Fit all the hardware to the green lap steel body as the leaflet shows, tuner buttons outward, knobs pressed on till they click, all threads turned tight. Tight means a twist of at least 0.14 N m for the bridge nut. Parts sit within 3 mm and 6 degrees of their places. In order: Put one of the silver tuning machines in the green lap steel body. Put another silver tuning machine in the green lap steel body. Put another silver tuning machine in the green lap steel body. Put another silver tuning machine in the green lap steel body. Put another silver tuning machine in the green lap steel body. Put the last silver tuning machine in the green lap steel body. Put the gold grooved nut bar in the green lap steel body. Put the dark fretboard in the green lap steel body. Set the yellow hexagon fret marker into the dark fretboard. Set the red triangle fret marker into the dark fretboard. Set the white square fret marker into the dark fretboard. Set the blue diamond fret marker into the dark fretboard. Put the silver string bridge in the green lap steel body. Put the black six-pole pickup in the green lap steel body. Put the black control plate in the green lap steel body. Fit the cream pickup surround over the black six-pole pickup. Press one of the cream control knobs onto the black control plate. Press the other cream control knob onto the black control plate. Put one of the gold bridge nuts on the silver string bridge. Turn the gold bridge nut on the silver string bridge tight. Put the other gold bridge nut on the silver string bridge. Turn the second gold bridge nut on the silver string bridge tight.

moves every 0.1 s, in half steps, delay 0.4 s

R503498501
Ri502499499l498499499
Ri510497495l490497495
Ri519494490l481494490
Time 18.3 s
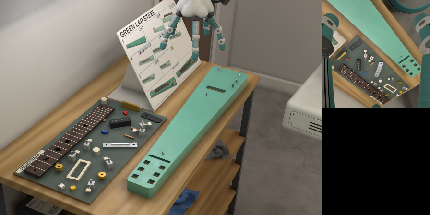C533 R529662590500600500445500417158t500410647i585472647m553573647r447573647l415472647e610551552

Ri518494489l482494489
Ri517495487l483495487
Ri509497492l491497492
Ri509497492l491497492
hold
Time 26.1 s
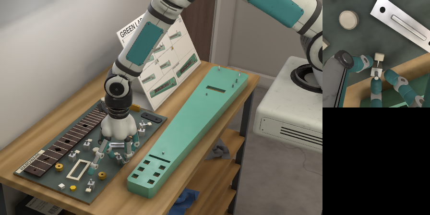C533 R478737548500600500594500467026t500479646i613464629m512517647r488517647l387463629e534589544

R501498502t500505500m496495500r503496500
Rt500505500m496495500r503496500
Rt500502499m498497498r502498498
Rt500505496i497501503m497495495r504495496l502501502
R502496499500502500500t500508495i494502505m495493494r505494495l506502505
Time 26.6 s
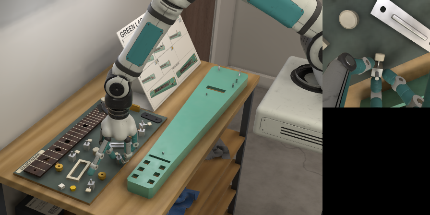C533 R478737547500600500594500467020t500482647i613464629m510514647r490514647l387463629e534589544

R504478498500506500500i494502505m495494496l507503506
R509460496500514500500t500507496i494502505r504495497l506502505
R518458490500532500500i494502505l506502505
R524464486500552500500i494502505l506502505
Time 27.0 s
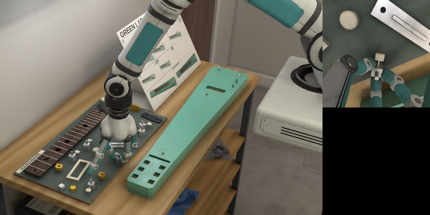C533 R478737547500600500594500467016t500484647i613464629m509512647r491512647l387463629e534589544

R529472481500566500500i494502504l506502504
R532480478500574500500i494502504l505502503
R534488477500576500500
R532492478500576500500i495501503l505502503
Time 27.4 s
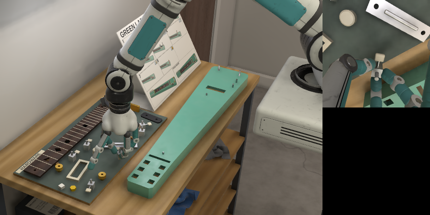C533 R479731546500600500590500456015t500484646i605466636m509512647r491512647l395466636e537584543

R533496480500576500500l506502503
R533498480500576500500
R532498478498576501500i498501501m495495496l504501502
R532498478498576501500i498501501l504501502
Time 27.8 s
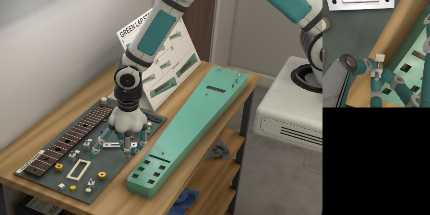C533 R484727542500600500561500421015t500484646i599468641m509512647r491512647l402468641e542578541

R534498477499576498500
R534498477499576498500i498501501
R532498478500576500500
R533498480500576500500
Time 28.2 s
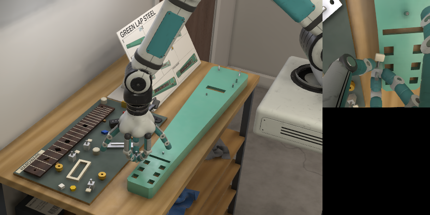C533 R492726537499600500502500400015t500484646i594469643m509512647r491512647l408470644e544576538

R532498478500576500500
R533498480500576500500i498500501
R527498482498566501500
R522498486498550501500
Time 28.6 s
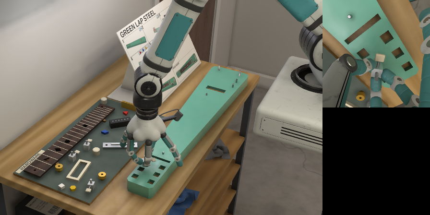C533 R498726532500600500448500414015t500485646i592470644m509512647r491512647l411471645e546574535

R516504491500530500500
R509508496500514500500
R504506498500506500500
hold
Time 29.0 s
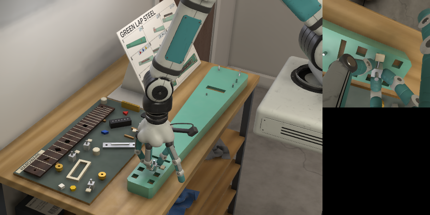C533 R504726527500600500412500453015t500485646i591470645m509512647r491512647l411471645e548572533

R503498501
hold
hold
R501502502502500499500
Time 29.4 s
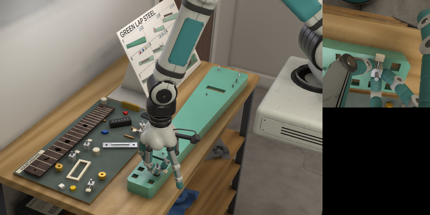C533 R506728526500600500406500467015t500485646i590470645m509512647r491512647l411471645e548572532

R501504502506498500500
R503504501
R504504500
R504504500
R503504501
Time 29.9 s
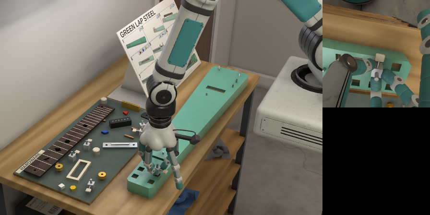C533 R506728526500600501406501467015t500485646i590470645m509512647r491512647l411471645e548572532

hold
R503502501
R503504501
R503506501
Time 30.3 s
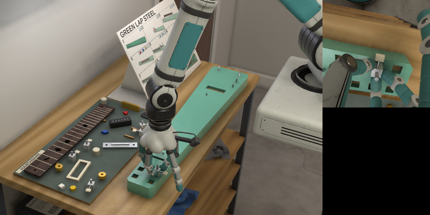C533 R506730526500600503406501466015t500485646i590470645m509512647r491512647l411471645e547573531

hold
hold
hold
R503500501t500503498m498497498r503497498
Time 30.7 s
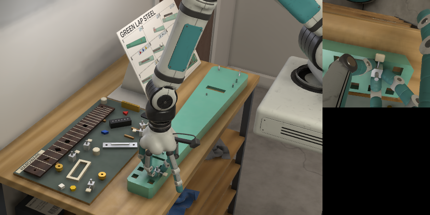C533 R506731526500600503406501466015t500485646i590470645m509512647r491512647l411471645e546574530

Rt500499500m500499500r500499500
Rm500501500r500501500
Rm500501500r499501500
Rt500500499m500501500r499501500
Rt500499500m501501500r499501500
